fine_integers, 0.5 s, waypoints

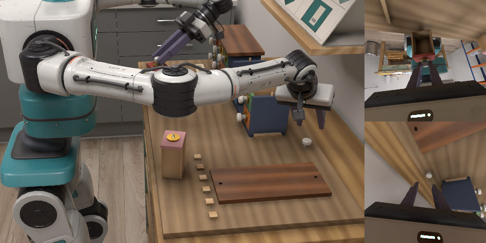R 700 -189 109, 40 43 -81, -82 56 -12, 46. L 325 118 174, -76 -29 -57, 36 -93 -1, 24. Base. Camera 225 -1178 724, 11 85 -51, 99 -12 2
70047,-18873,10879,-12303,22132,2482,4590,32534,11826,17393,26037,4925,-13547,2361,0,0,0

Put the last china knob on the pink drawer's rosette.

70723,-17390,5998,-11270,23993,3010,4590,32515,11816,17467,26023,4925,-13556,0,-1,5,3
